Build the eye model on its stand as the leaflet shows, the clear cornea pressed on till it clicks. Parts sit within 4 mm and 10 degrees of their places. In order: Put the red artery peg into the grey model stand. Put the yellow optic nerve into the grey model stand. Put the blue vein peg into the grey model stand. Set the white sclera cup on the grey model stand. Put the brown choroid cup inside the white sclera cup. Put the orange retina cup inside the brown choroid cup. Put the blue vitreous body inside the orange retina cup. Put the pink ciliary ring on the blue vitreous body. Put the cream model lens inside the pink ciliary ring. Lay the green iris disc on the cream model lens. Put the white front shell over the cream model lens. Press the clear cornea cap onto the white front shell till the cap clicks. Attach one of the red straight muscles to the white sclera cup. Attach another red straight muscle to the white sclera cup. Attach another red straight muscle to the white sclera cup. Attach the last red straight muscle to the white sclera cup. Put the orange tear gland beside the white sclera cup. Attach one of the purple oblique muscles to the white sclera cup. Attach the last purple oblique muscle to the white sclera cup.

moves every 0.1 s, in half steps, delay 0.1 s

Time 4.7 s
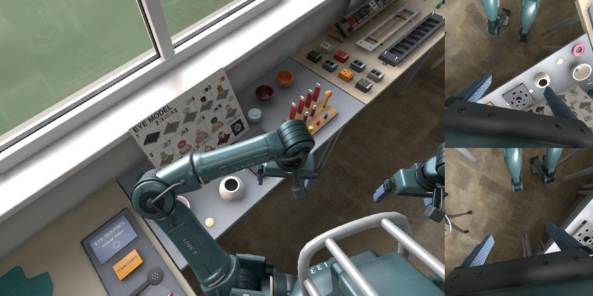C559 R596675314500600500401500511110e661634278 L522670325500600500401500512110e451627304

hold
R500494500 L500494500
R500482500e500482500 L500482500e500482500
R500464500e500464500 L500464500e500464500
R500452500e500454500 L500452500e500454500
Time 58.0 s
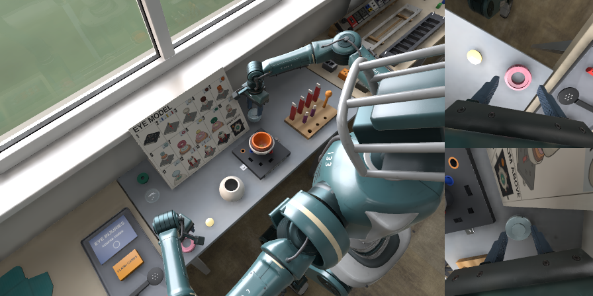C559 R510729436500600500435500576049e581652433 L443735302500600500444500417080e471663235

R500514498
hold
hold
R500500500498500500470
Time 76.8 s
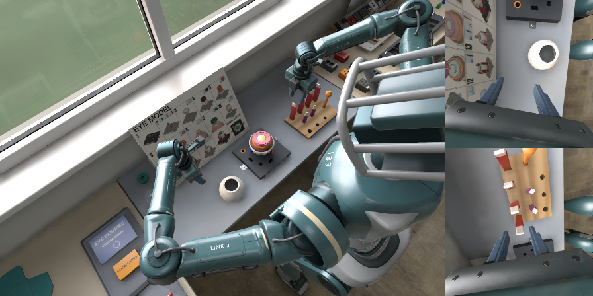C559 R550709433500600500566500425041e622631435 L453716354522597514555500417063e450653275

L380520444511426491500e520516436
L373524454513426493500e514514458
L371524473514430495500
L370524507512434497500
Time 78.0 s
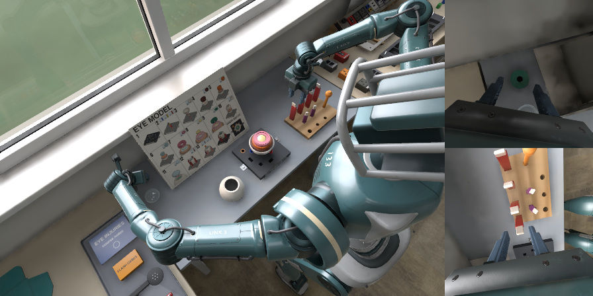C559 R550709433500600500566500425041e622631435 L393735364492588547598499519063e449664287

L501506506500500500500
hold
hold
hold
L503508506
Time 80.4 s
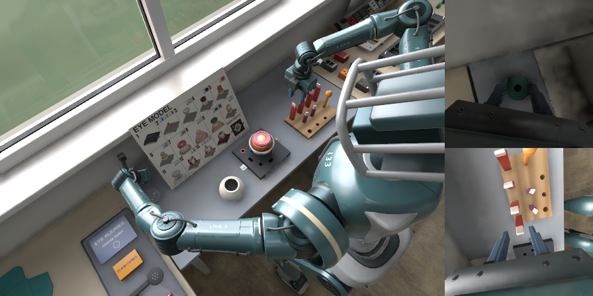C559 R550709433500600500566500425041e622631435 L394741368491587548598500519046e449667293

L550458435
L572460418
L588464413
L605468427
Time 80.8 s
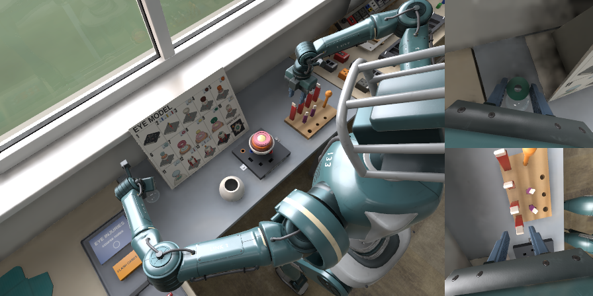C559 R550709433500600500566500425041e622631435 L405732354490587548598501519046e450660273

L618468452
L625466488
L624466518
L621470542e498492504
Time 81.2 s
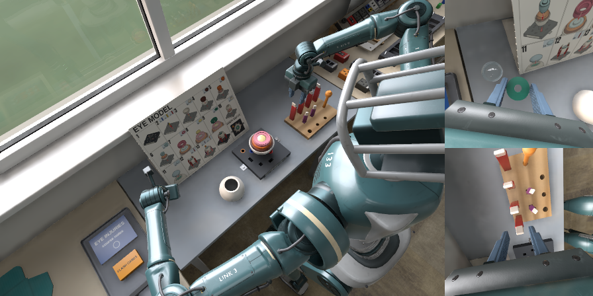C559 R550709433500600500566500424041e622631435 L429725346490587548598501519046e458659252

L618472557e485486532
L617470565e475482553
L615472567500500498500e470480565
L613470567e470476581
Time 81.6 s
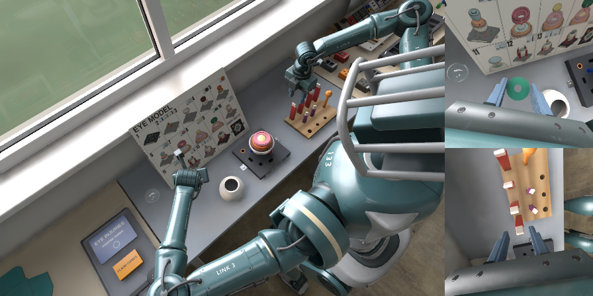C559 R550709433500600500566500424041e622631435 L454719358490588547598501519046e456656256

L613472567e471474597
L613472565e477470613
L615470567
L613470565
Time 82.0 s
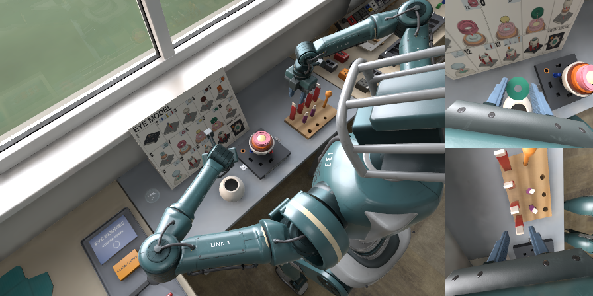C559 R550709433500600500566500425041e622631435 L478712372490588547598501519046e450651276

L613472565e507470636
L609474564e521470635
L604478560e533474629
L589490549e535486607
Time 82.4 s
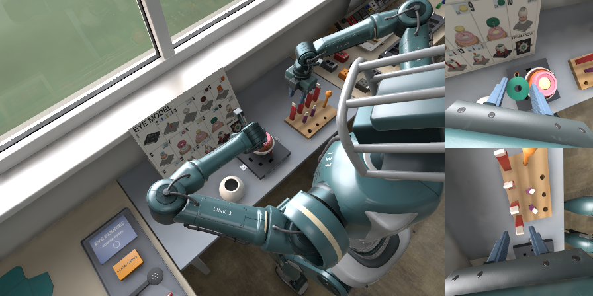C559 R550709433500600500566500424041e622631435 L501707385491588547598500519046e452644305

L570504539e532496583
L543516526
L519522512
L506516503
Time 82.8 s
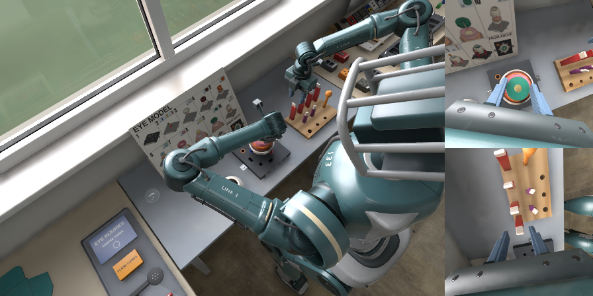C559 R550709433500600500566500425041e622631435 L514708392491588547598500519046e459643324

hold
hold
hold
L498502500
L496506500
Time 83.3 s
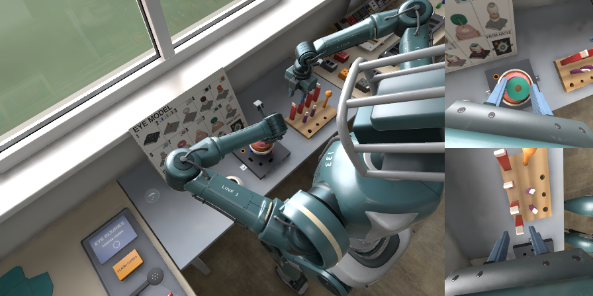C559 R550709433500600500566500425041e622631435 L515709392491588547598500519046e459644325

L496508500
L498508500
L498506500
hold
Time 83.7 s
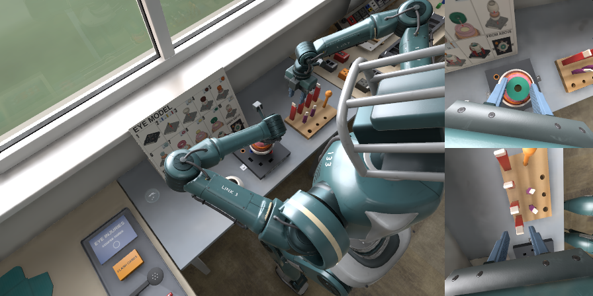C559 R550709433500600500566500424041e622631435 L514711392491588547598500519046e459645325

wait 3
L502502502
L502504502
L500508500
L500508500
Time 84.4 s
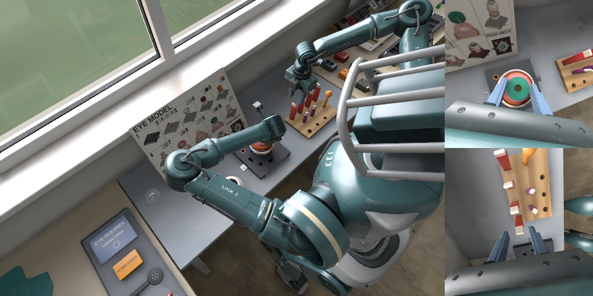C559 R550709433500600500566500424041e622631435 L514712393491588547598500519046e459646325

hold
hold
hold
L500500500500500500512
hold
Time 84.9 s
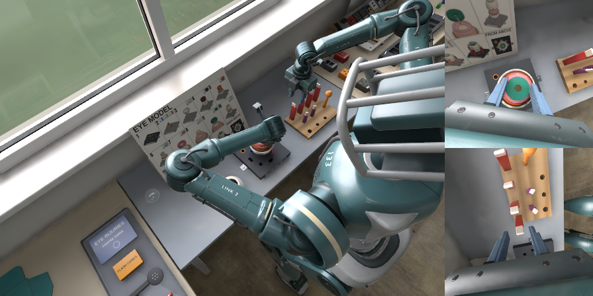C559 R550709433500600500566500425041e622631435 L514713393491588547598500519046e459647326

hold
hold
L500492500
L498478498
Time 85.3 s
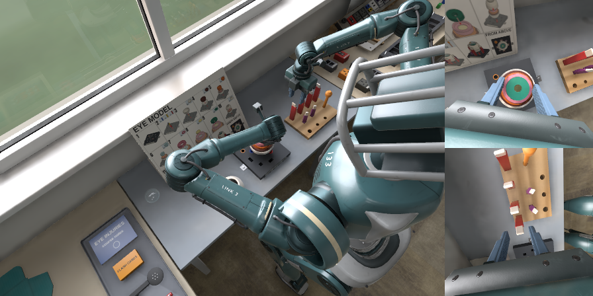C559 R550709433500600500566500425041e622631435 L514713393491588547598500519058e459647326

L489470487498500500540
L475472466492500499540
L458488440483500496540e475484434
L440508418473500495538e467492411
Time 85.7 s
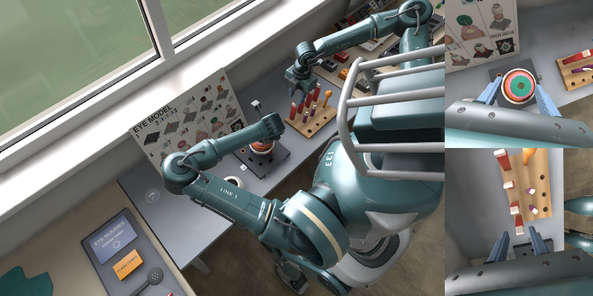C559 R550709433500600500566500425041e622631435 L512708390491589545598500519072e457644321

L430524402467500493500e470504402
L425530395461500492500e476512402
L427536397461500492500e483516409
L432542404463500494500
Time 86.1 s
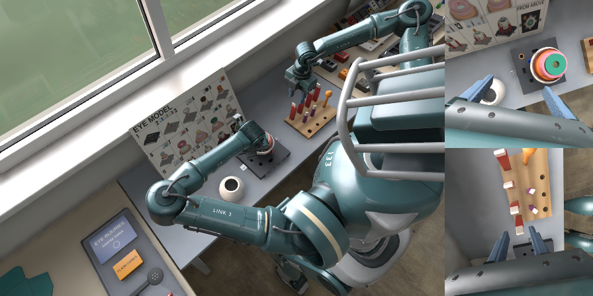C559 R550709433500600500566500425041e622631435 L498711370496597524598500518108e451644301

L446548421469500495500
L460552444478500496500
L474548464486500499500
L486538483
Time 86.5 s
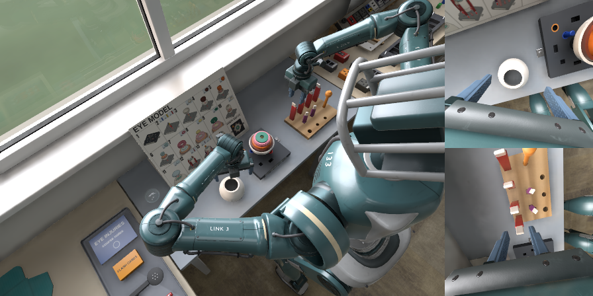C559 R550709433500600500566500424041e622631435 L486721354500600503598499518110e449649289

L495524494496500500500
hold
L500502500
hold
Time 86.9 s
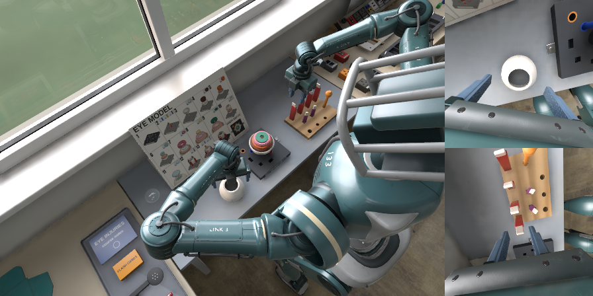C559 R550709433500600500566500424041e622631435 L484726351500600499598500518110e449651288

hold
L500512502502498500500
L500528502
L498546502
L500558502e497518514
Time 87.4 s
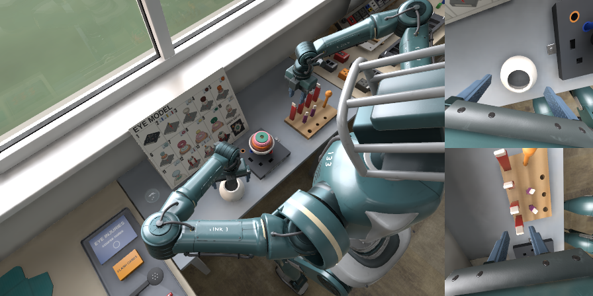C559 R550709433500600500566500425041e622631435 L484729351500600500598500519110e449653289

L500556500
L500548500
L500536500
L500524500
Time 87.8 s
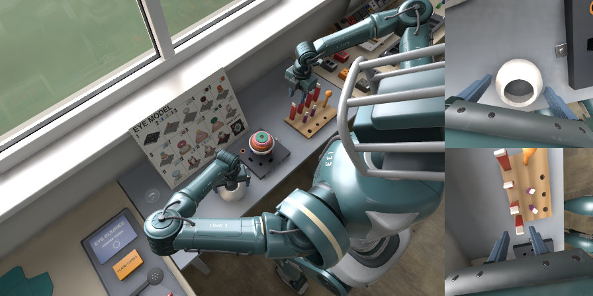C559 R550709433500600500566500424041e622630435 L484740352500600500598500519110e449657292

L500512500
L500504500
hold
L500500500500500500476
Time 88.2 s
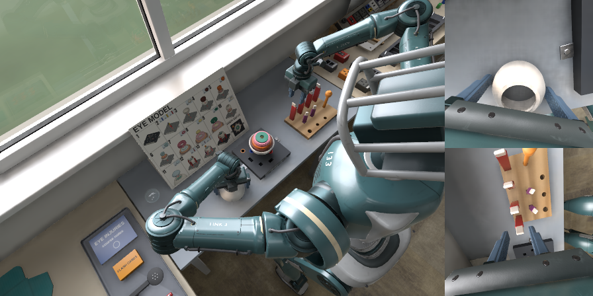C559 R550709433500600500566500425041e622630435 L484744352500600500598500519110e449659292

hold
hold
hold
hold
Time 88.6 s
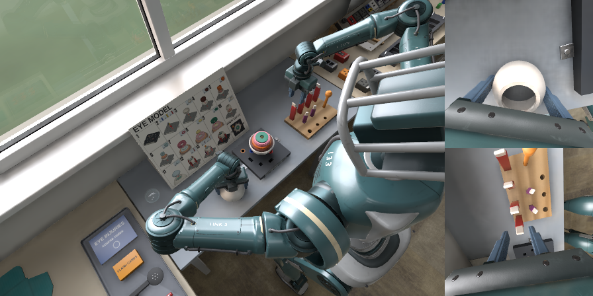C559 R550709433500600500566500425041e622630435 L484744352500600500598500519095e449659292

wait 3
L500482500
L502460502
L509428511
L518404522e503454512
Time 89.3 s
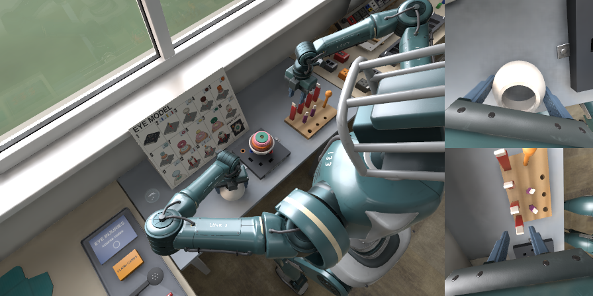C559 R550709433500600500566500425041e622630435 L485740352500600500598500519095e449657291

L534392543e508442543
L549396564
L562408580
L569426590
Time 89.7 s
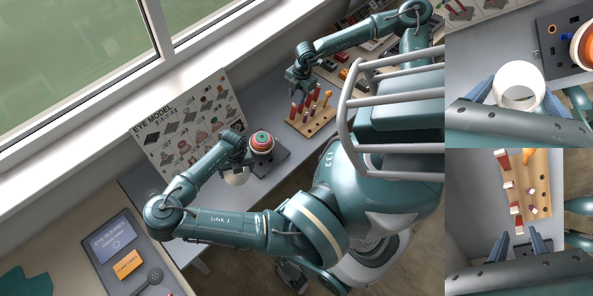C559 R550709433500600500566500425041e622631435 L491719360500600500598500519095e450647299

L576440597
L574452597
L567476586e552482595
L555502571
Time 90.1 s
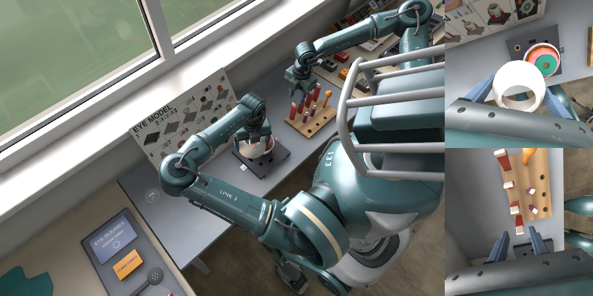C559 R550709433500600500566500424041e622631435 L506705380500600499598500519095e459640323

L535536545
L516558522
L505554508
L500538502
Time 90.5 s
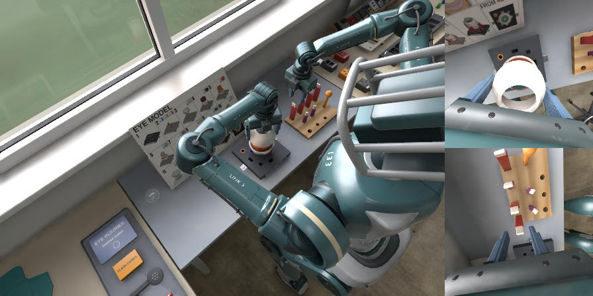C559 R550709433500600500566500425041e622631435 L515711390500600499598500519095e466642335

L500520500
hold
hold
hold
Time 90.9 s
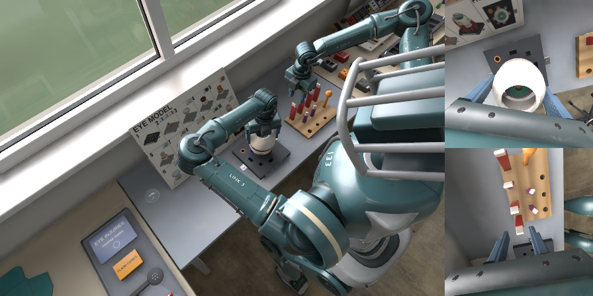C559 R550709433500600500566500425041e622631435 L515716390500600500598500519095e466645336

L498502500
L496506502
L498508502
L500510500
L500510500
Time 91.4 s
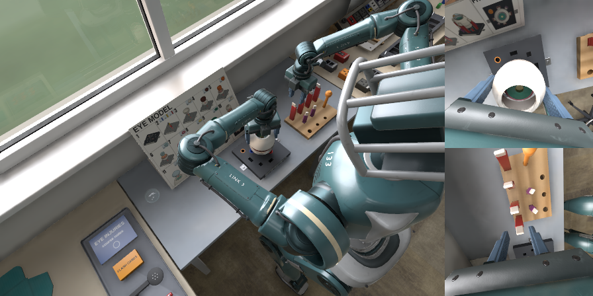C559 R550709433500600500566500424041e622631435 L514717391500600500598500519095e466645336

L500510500
L500508500
L500508500
L500510500
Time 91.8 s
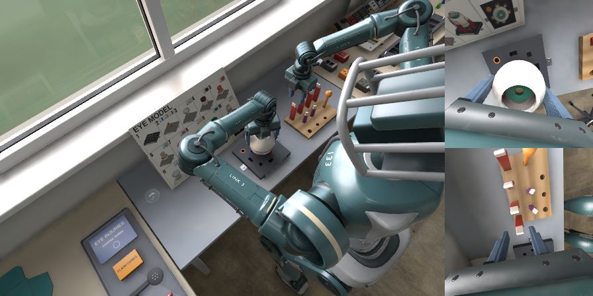C559 R550709433500600500566500424041e622631435 L514719391500600500598500519095e466646336

L500510500
L500508500
hold
hold
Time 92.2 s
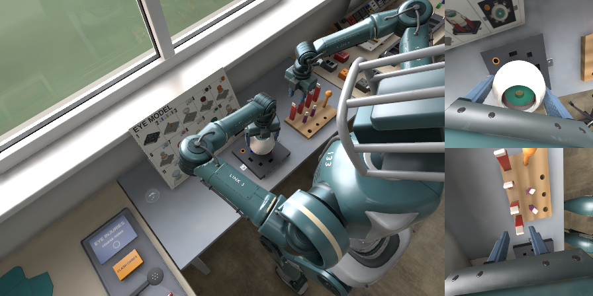C559 R550709433500600500566500424041e622631435 L514721391500600500598500519095e466647336

L500500500500500500513
hold
hold
hold
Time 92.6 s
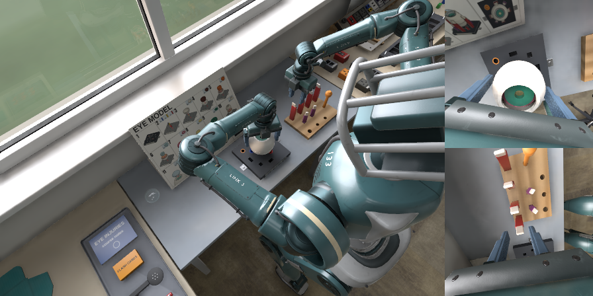C559 R550709433500600500566500425041e622631435 L514721391500600500598500519108e466647336

L500498500
L500486500
L500468500
L500444500
L498428498
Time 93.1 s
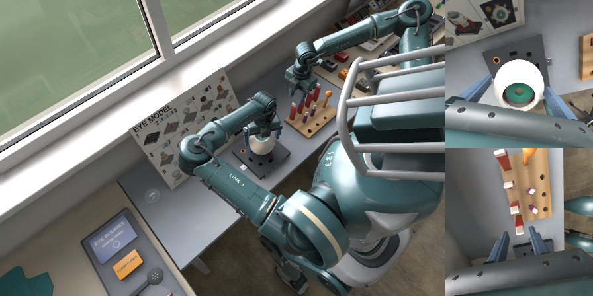C559 R550709433500600500566500425041e622631435 L514718391500600500598500519108e466646336

L485434493
L466450485500500500466
L433470471
L405488457e458496422
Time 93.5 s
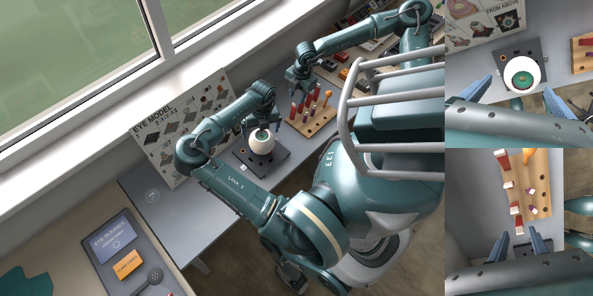C559 R550709433500600500566500425041e622631435 L511705389500600500598500519104e464640331

L391502451e457504412
L382508449e461512407
L382512447
L380512446498500500500
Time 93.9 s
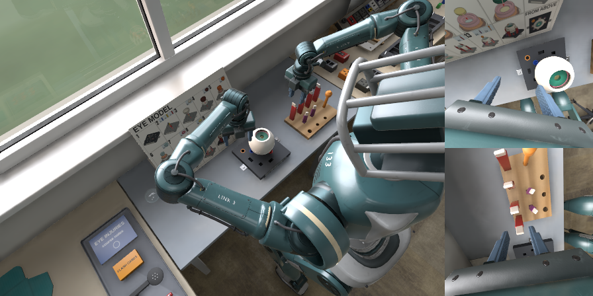C559 R550709433500600500566500425041e622631435 L489704380500600500598500519074e455641313

L382510447
L382510447
L382510447
L382510447e496514440
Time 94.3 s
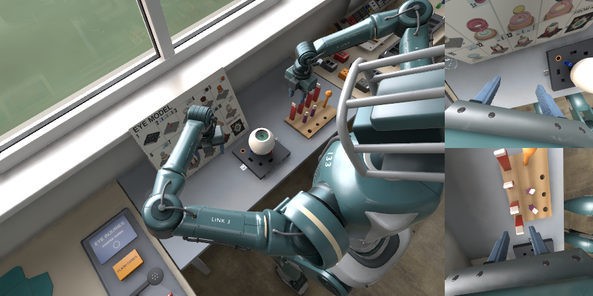C559 R550709433500600500566500425041e622631435 L464707369501600500598499519074e450645295

L384512449e499508452
L382510447
L382510447
L384510449
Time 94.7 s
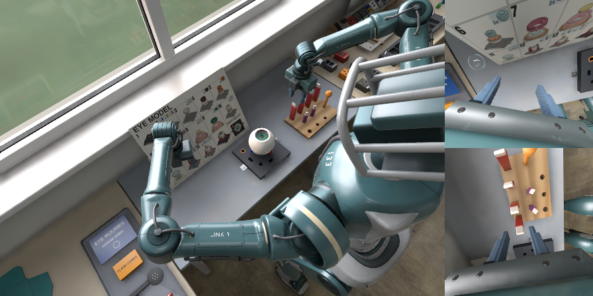C559 R550709433500600500566500424041e622631435 L439709358501600500598499519074e450648284

L393510454
L408508461
L427506473
L446504483
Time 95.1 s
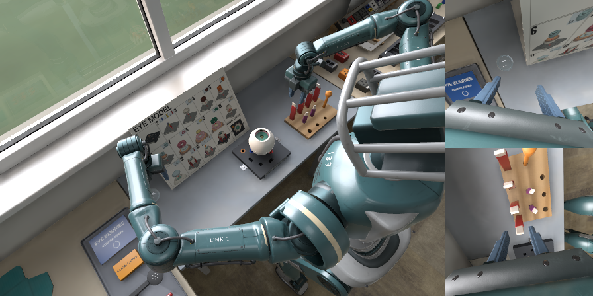C559 R550709433500600500566500425041e622631435 L417711348501600500598499519074e450651281

L465510493
L480520502
L491544507
L495568507e499516512
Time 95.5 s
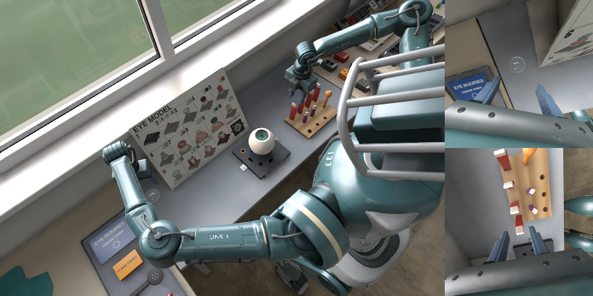C559 R550709433500600500566500424041e622631435 L408713346501600500598499519074e449652284

L498578502
L498572500
L500554500
L500536500
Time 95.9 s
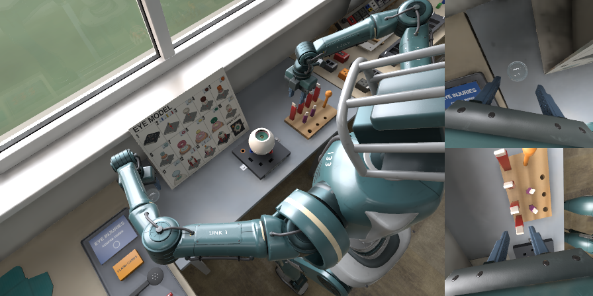C559 R550709433500600500566500425041e622631435 L408728347501600499598499519074e449657287

L500516502
L500504500
L500500500
hold
L500502500
L496510502
